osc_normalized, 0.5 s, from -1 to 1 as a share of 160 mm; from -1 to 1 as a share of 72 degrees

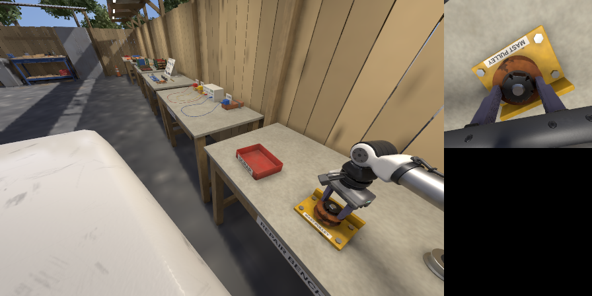R 698 -10 86, -1 -1 -100, 53 85 -1, 56. Base. Camera 233 61 537, 58 56 -59, 69 -72 0

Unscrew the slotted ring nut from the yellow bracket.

[0.001, -0.002, 0.000, -0.004, -0.003, -0.616, -0.02, 0.000, 0.000, 0.000]
